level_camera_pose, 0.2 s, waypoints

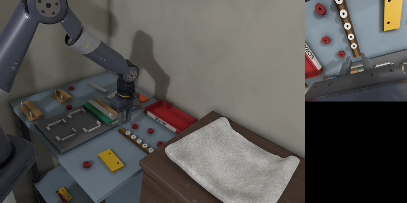R -54 588 767, 0 100 0, -68 0 -73, 32. Camera 652, 6 53 84, 99 -10 0
R486647442500600500432500427032

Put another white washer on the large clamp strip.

R491649438500600500432500427032
